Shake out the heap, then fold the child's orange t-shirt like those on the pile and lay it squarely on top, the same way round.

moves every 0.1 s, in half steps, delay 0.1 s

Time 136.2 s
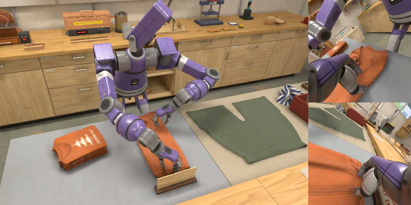C536 R521725426501600500600499495037t515521624i521573625m504573625r488573622e444679476 L514723503498600499599503511037t515479624i521428625m504428625r488428622e589675557

R499474508501516494500 L519470493500484497500
R499476508501518494500 L519472493500482497500
R493474508499518496500 L523470487500476500500
R486476505499518498500 L526472485498472501500
R481474505499518498500 L529472482500470503500
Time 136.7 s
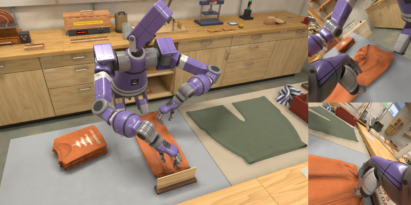C536 R521719428506600499598494482037t515521624i521573625m504573625r488573622e437681475 L519716500499600499596501527037t515479624i521428625m504427625r488428622e591672560

R476474506500518497500 L531470481498470504500
R470474503500520497500 L533468480497470502500
R467474503500520497500 L533468477498470501500
R466472501499518498500 L533468474498470501500
R466474501499518498500 L533470474500470503500
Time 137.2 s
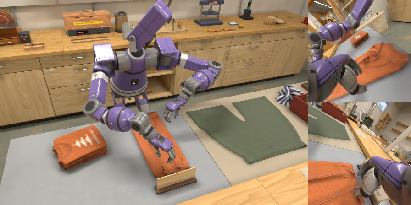C536 R514712429508600497593492464037t515521624i521573625m504573625r488573622e426682475 L528708495498600497585503552037t515479624i521428625m504428625r488428622e594667566

R464476503499518498500 L532472473498470504500
R464476503502518499500 L529472472497468502500
R467476503502518499500 L525474473498470501500
R470480503499518498500 L522476473498472501500
R470482503499518498500e468492502 L521478471498472501500e501486494
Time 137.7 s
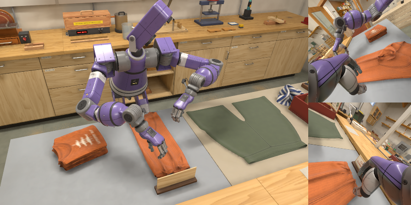C536 R505705429508600495586490449037t515521624i521573625m504573625r488573622e417681475 L535700488496600495567506574037t515479624i521428625m504428625r488428622e594664568

R474482505500516500500 L516482472498472501500
R475482504500514500500 L516484472498472501500
R478486504500514500500 L515486473500474500500
R479488506500514500500 L514484472500474500500
R479488506500512500500 L512486473500474500500
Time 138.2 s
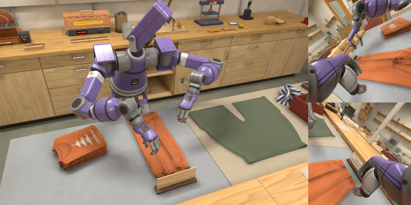C536 R497700431508599493576489436037t515521624i521573625m504573625r488573622e409680476 L540695479497600493544507589037t515479624i521428625m504428625r488428622e594662564

R479486506500512500500 L512488473500476500500
R479488506501514502500 L512488473500476500500
R481490505501514502500 L512490473499474498500
R484492505500512500500 L510492474499476498500
R488494504 L505496484500486500500
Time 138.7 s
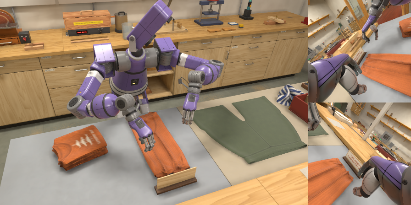C536 R492697432507599492568489427037t515521624i521573625m504573625r488573622e406679477 L544691472499600493522508597037t515479624i521428625m504428625r488428622e593662558

hold
R500500500
hold
L500500500
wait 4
L498500501t500502500i500498500m500497500r500497500
L497500502500502500500t500507500i500492500m500492500r500492500
